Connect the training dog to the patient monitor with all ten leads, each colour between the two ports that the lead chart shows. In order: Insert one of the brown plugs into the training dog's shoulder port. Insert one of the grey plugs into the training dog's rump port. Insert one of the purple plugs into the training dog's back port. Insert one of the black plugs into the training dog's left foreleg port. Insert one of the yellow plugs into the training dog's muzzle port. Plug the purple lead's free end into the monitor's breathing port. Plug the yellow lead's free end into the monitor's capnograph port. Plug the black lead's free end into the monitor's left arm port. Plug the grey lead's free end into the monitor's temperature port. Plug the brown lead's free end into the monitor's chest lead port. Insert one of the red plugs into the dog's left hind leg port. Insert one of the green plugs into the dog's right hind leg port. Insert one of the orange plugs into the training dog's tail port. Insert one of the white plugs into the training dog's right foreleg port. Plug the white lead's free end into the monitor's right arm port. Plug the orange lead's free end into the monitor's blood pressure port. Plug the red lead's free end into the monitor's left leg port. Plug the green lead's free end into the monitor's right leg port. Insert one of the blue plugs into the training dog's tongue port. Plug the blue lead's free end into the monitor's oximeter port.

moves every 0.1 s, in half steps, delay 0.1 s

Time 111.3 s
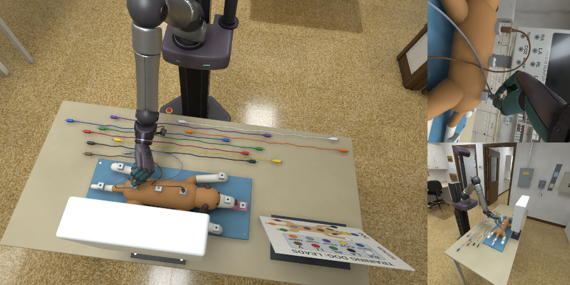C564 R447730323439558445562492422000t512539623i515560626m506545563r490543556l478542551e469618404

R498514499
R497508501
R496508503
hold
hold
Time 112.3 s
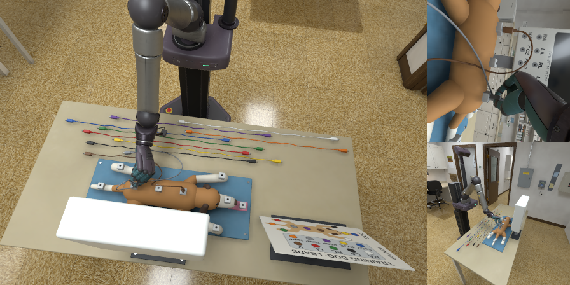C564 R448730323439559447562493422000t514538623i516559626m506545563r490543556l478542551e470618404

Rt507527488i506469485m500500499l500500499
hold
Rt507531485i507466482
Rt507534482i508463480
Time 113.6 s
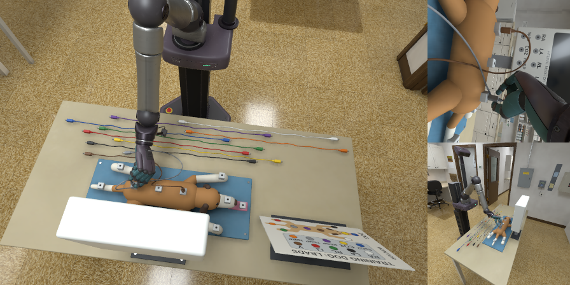C564 R448729322439558447562493422013t515528624i515567625m507545565r490541559l478540553e470617404

R507496508i500498500r500500502
R519488520m500500502r500500502l501500504
R532478529r500500502l500500502
R541470534m500500502r500500502l500500502e520468525
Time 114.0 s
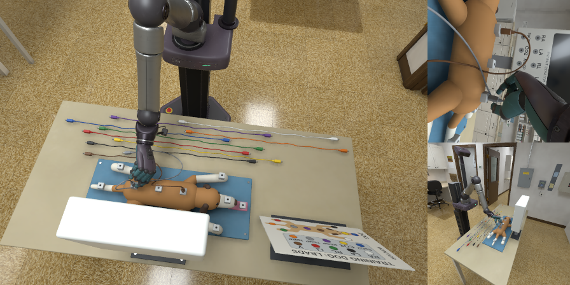C564 R450728325439559447562493422013t515527624i515566625m507543570r490541563l479539559e472615406

R551458540501500498500m500500502r500500502
R564446549502502497500m500500502r500500502
R582448559505504487500m500500502
R599466564507510474500m499500502r500499501
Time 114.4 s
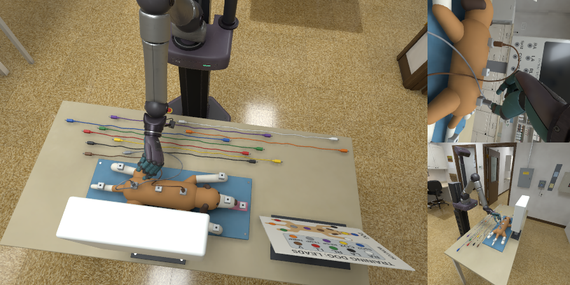C564 R459721331440560447561492421012t515527624i515566625m507543572r490541565l479539560e478607413

R607490564510512465500m499500502r500499501
R607508562514516458500
R607516559515516456500
R607518559516516454500
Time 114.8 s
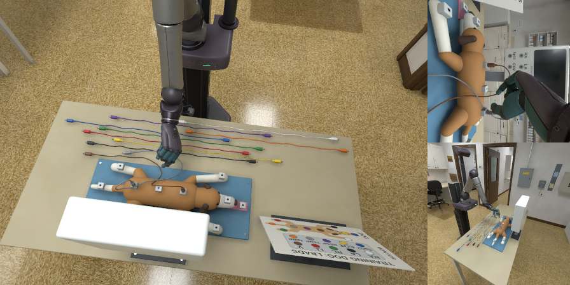C564 R476720341449574455553486417012t515527624i515566625m506543574r490540566l479539560e483602419

R606518561516516454500
R606520561515516453500
R604520560515516453500
R605520558515516453500
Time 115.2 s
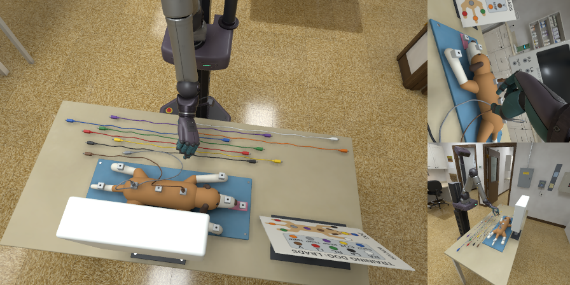C564 R495724351467588466541481411012t515527624i515566625m506543574r490540566l479539560e486600421

R605520558516516454500
R604520560516516454500e499510486
R604522560516514454500
R602522559514514455500
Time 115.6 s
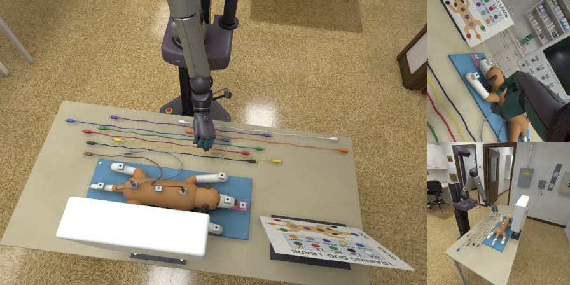C564 R514728361489597477527480406012t515527624i515566625m506543574r490540566l479539560e487601420

R602522559515516453500
R604522560515516453500
R603524562515516453500
R603524562515516453500
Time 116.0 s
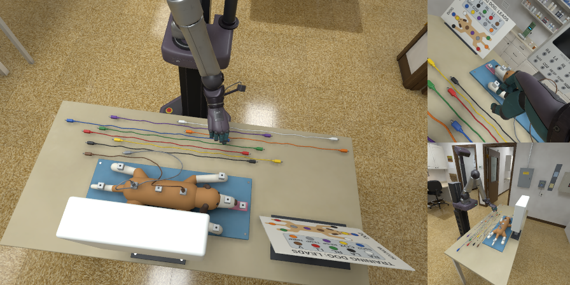C564 R532732371513598485513483402012t515527624i515566625m506543574r490540566l479539560e487606413

R604524560515516453500
R604526560516516454500
R603528562516514454500
R603532562515516453500
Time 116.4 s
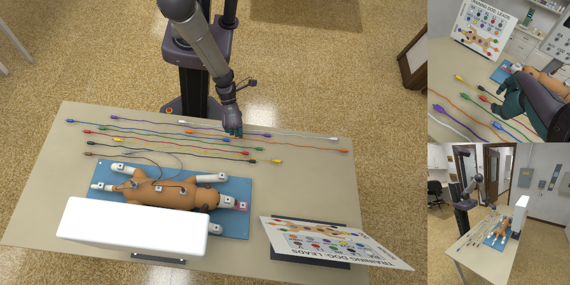C564 R550736381537592490500490401012t515527624i515566625m506543574r490540566l479539560e489617401

R599544557513514457500e533624415
R592566549511512463500
R574582536508510473500
R552588522505506482500
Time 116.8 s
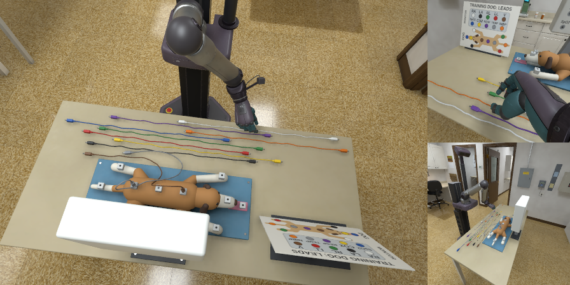C564 R568745389557582493491498400012t515527624i515566625m506543574r490540566l479539560e496638388

R530572512
R512544507
R503518504
hold
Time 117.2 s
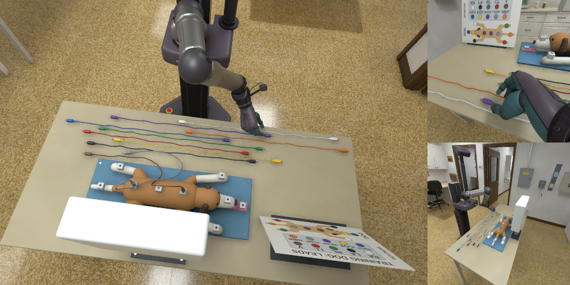C564 R573756391561579494489500401012t515527624i515566625m506543574r490540566l479539560e501650384

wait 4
R497498501
hold
hold
R502506497
R506514490
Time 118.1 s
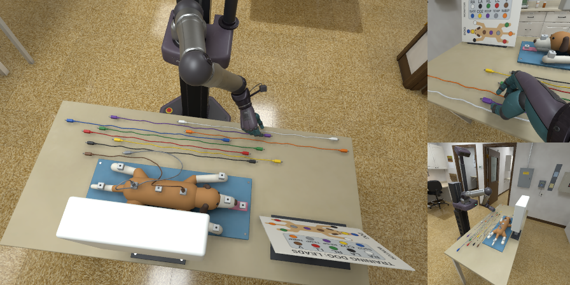C564 R573756391561579494489500401012t515527624i515566625m506543574r490540566l479539560e501650384

R512522491
R515524494
R517522498
R517522498
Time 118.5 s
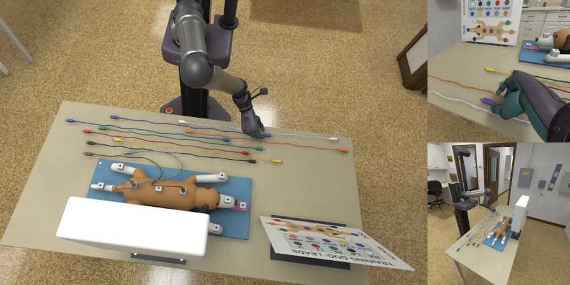C564 R575759389561579494489500401012t515527624i515566625m506543574r490540566l479539560e503654383

R518522501
R516522500
R511514501
R506508501
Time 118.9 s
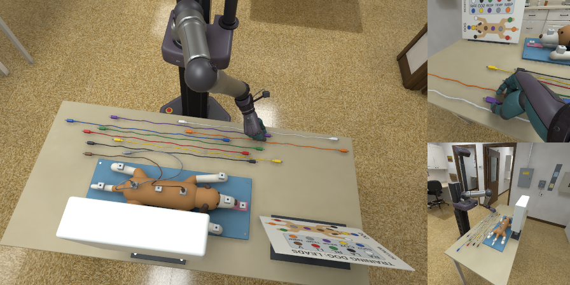C564 R578763389561579494489500401012t515527624i515566625m506543574r490540566l479539560e505658383

hold
hold
Rt499501500
hold
Rt499504500i500496500
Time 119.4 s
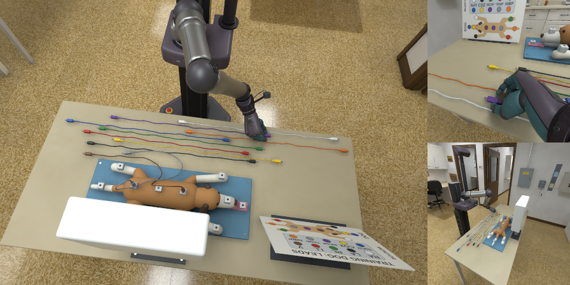C564 R579763389561579493489500401011t516528624i515565625m506543574r490540566l479539560e506658383

hold
Rt499505500i500496500
Rt499504500i500495500
Rt499504500
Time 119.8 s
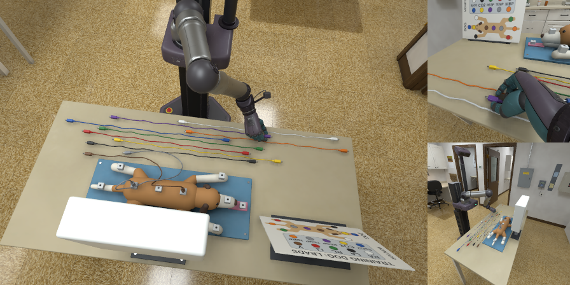C564 R579763389561579493489500401006t516531625i515562626m506543574r490540566l479539560e506658383

Rt499505500i501495500
Rt499505500i501494500
Rt498503500i500496500
Rt499506498i501493498l500500499
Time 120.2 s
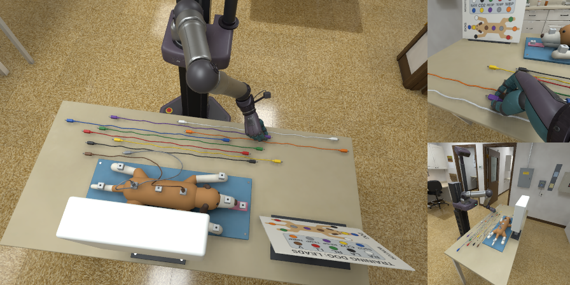C564 R579763389562579493489500401002t517534625i516559627m506543574r490540566l479539560e506658383

Rt500513495i502487494m501500497r500500497l501500497
Rt501518493i503482492
Rt500517493i502484493m500500497r500500497
Rt500517494i503483494m500500497r500500497l501500497
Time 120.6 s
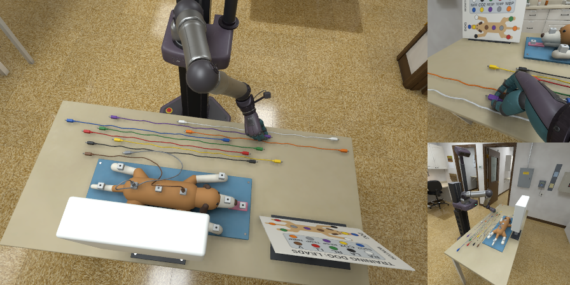C564 R579764389561579494489500401000t517535624i516557625m507543571r490540563l479539557e506658383

Ri503484494m500500497
hold
Ri501483493m500500497r500500497l500500498
R496494503
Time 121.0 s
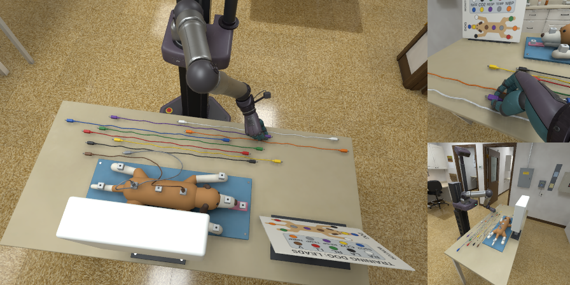C564 R579764389561579494489500401000t517535624i517558626m507543568r490540560l479539554e506658383

R496484503m500500497r500501497l500501498
R496466503
R497444501t501512496i502488496m500500497l500501499
R486424501497498505500t500508498i501493498m500501498r499501499l500501499
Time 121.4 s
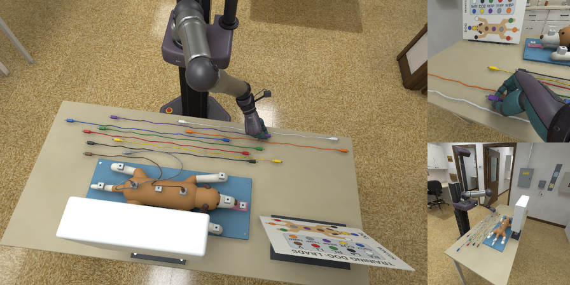C564 R579759389561579494489500401000t516535624i516558625m507544565r491541557l479540552e505654384

R466406504494494515500e473386533
R443400505492490527500i501492497r499502499l500501499e469364552
R423408507489488537500e469358565
R411422503486486542500t501509497i502491497e472362576
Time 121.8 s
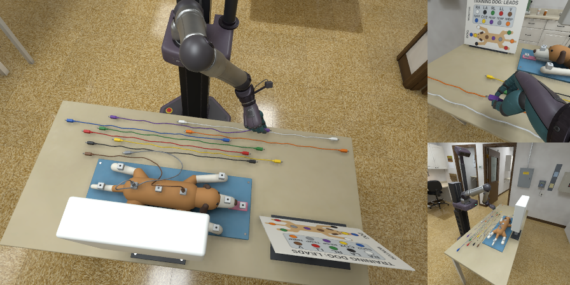C564 R569743389549587492495494400002t516535624i516558625m507545563r490542556l478541551e500633391

R404436495485484544500t501511497i502489497
R400446479486484545500t501513496i502488496
R397456463486484545500t501508498i501491497
R394462448486484545500
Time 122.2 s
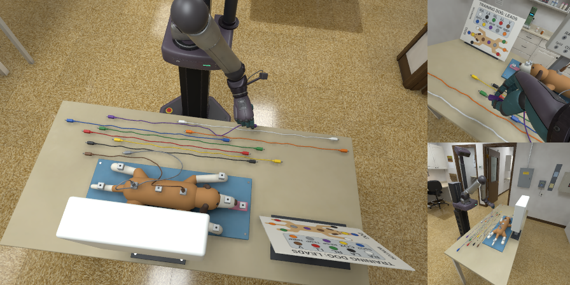C564 R554735386529595489505487401001t516535624i516558626m507545563r490542556l478541551e495614404

R394466439486484545500
R394468435484486546500i501492497
R394468435484486546500t501510497i501490497
R394470435484484546500t502512496i502489496
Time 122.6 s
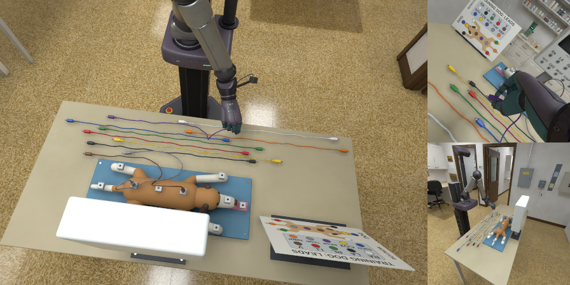C564 R536730375505598482518481403002t516535625i516558625m507545563r490542556l478541551e491604416

R393470434486484545500t502514495i502487495
R393472434486484545500t502515495i503485495m500501499
R392472435485484544500t502516495i503483494
R394472435484484546500t501517494
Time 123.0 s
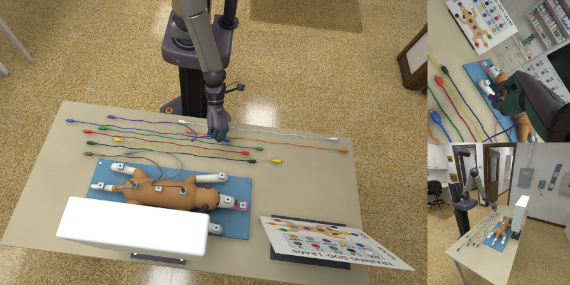C564 R517725363482595473532480408001t517536624i517558626m507545563r490542556l478541551e490599422

R393472436484486546500i502482493r500501499e485496510
R393472434484486546500e483500502
R393472429485486544500
R395472421486486542500
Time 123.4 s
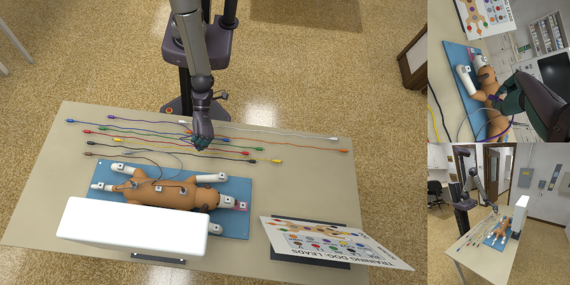C564 R499721351461584463545482413001t516536624i516558626m507545563r490543556l478541551e487599423

R401472411487486541500
R406474402489486537500
R409474399490488535500
R412482399488488534500
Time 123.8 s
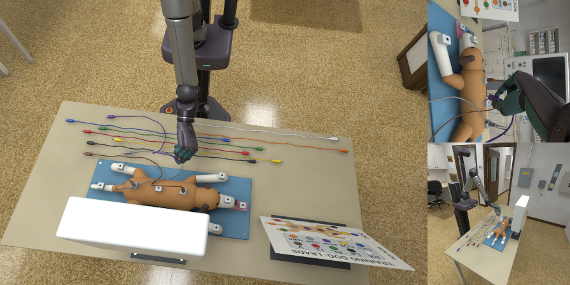C564 R481716333446570453556489418001t516536624i516558626m507545563r490543556l478541551e484601419

R415498402489488533500
R430524420490490526500
R455550450493494517500
R477554476e479550447
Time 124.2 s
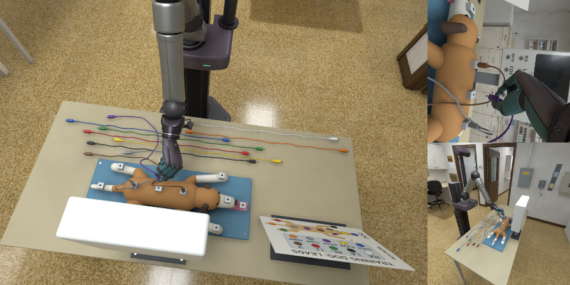C564 R470718321440560448561493421001t516536624i516558626m507545563r490543556l478541551e481609410

R492538493
Rt501512496i502488495
Rt501507498i502492497
hold
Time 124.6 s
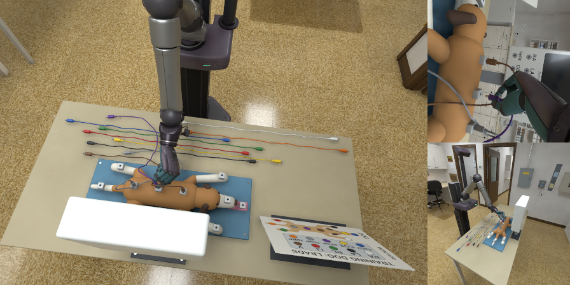C564 R470723319439559447562493422002t517535624i516558625m507545563r490543556l478541551e479613406

Ri501492498m500499501
Rr500500501
hold
hold
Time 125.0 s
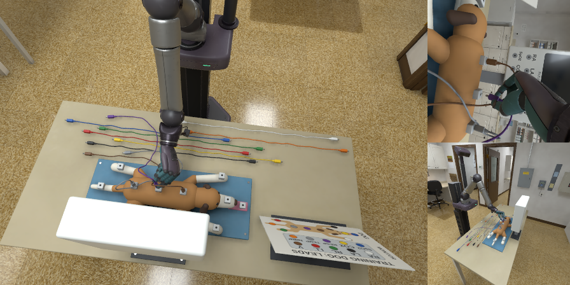C564 R470723319439559447562493422001t517535624i516559626m507544563r490543556l478541551e479613406

R500506504
R502516505
R502520505
R501520503
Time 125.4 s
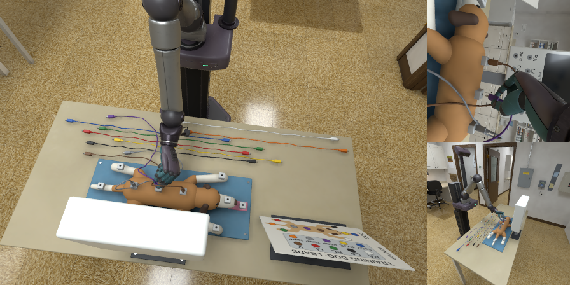C564 R470725320439559447562493422001t517535624i516559626m507544563r490543557l478541551e479614405

R499514502
R499512502
R501510503
Rt501509497i502490496
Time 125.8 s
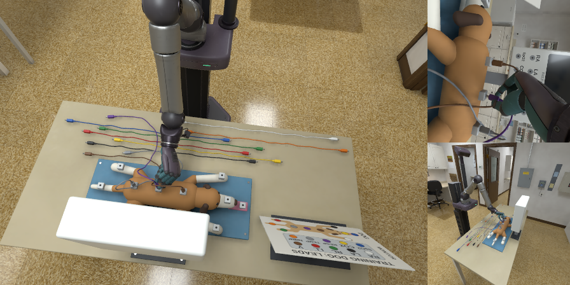C564 R470727320439559447562493422001t516535624i516559626m507544563r490543557l478541551e479616404

Rt501510497i502488496r500500499
Rt501512496i502487495
Rt502514496i503485495m500501499
R498502503t502516495i503484494
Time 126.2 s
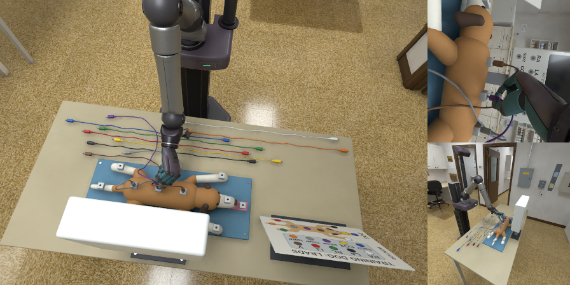C564 R470728320439559447562493422001t516535624i516558625m507545563r490543556l478541551e479616403

Rt502517494i503483493
hold
Rt503519493i503480492
Rt504530486i506470485m500499501
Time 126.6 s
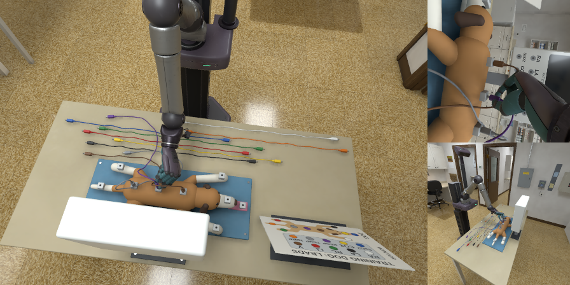C564 R470728320439559447562493422001t516536624i516558625m507545562r490543556l478541551e479616403

Rt505534483i507467482
R495506504i507466481
R494510506
R491514509m500501499
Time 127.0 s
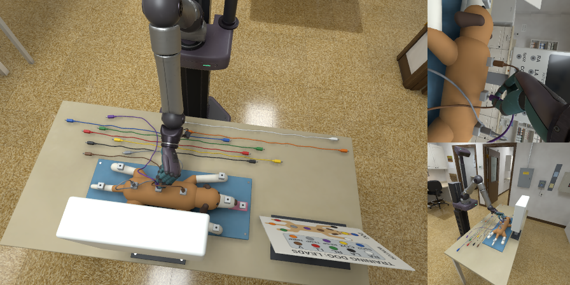C564 R470728320439558446562493422000t517538624i516557625m507544563r490543556l478541551e479616403

R490518510
R489520512
R489522512
R491522509
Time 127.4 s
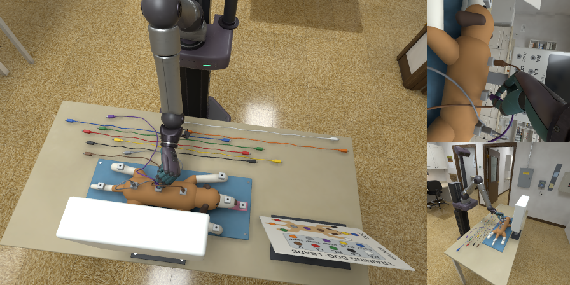C564 R470728320439558445562492422000t517538624i516558625m507545562r490543556l478541551e478617403

R494522503t503532483
R496520500
R498520499
hold
